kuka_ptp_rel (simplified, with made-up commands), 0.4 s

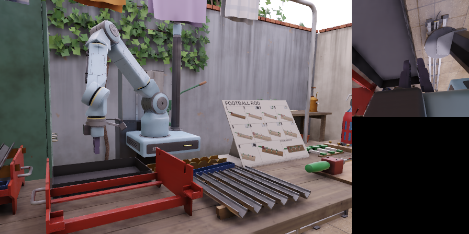R joints 76 40 34 119 -50 39 67, 342 -341 83, 0 0 -100, -100 0 0, 14. Torso joints 526. Camera 1198 -473 295, -88 46 -10, 46 89 2

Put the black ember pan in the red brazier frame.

PTP_REL {A1 -0.95, A2 0.97, A3 -1.28, A4 0.20, A5 -0.67, A6 -1.56, A7 1.41}
